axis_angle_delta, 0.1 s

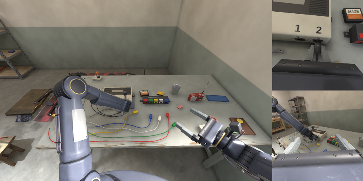R 361 -161 287, 64 77 -7, 77 -64 -1, 110. L 596 173 29, 63 11 -77, 17 -99 0, 20. Camera 50 13 701, 73 12 -67, 17 -99 0

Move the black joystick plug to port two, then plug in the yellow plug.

right position: 0.1 0.0 0.0; rotation: -0.21 0.97 -0.09 0.1
left position: 1.7 0.4 0.1; rotation: 0.16 -0.89 0.43 1.1; gripper: 0.0
